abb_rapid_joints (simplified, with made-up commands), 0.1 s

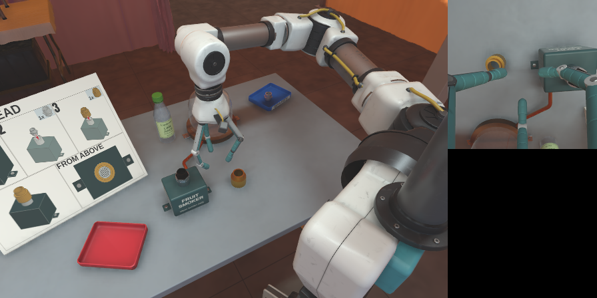R joints 98 34 -83 111 -82 98 -141, 407 -47 141, -1 0 -100, 78 62 -1, 55, tips 0 -33 199, 30 17 199, -30 17 199. Torso joints 367. Base. Camera 3 272 688, 53 -46 -71, -68 -73 -4
MoveAbsJ [97.7,34.3,-83.5,111.1,-81.7,97.8,-140.8], v10, fine, tool0;
g_MoveTo 55.2;
Set_thumb [0.0,-33.5,199.2];
Set_index [29.8,17.0,199.2];
Set_middle [-29.6,17.2,199.2];
Set_torso [366.9];
Set_base [0.0,0.0,0.0];

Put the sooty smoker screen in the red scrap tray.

MoveAbsJ [100.4,25.0,-83.1,102.0,-80.5,98.7,-136.8], v400, fine, tool0;
g_MoveTo 55.1;
Set_thumb [0.0,-33.4,199.2];
Set_index [29.9,17.2,199.2];
Set_middle [-29.9,17.1,199.3];
Set_base [0.0,-0.1,0.0];
